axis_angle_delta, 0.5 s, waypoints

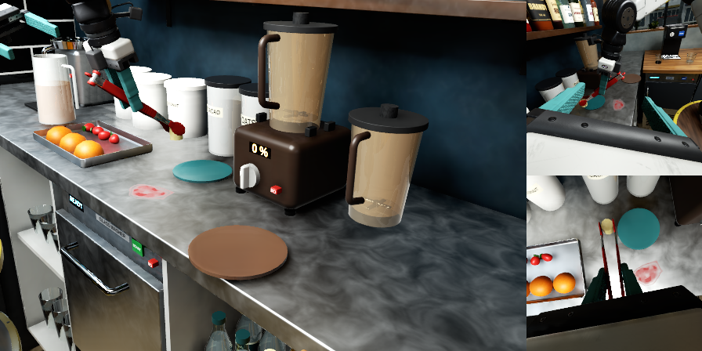R 594 -24 1101, 34 2 -94, 7 -100 0, 28. L 475 172 1219, 29 -93 -24, -92 -21 -32, 110. Camera 75 -927 1343, 67 64 -37, 70 -71 4

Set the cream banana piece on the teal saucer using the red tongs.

right position: 1.2 -3.8 -0.6; rotation: 0.00 0.00 -1.00 20.0; gripper: 2.2
left position: 0.0 -0.1 0.0; rotation: 0.41 -0.91 0.00 0.1
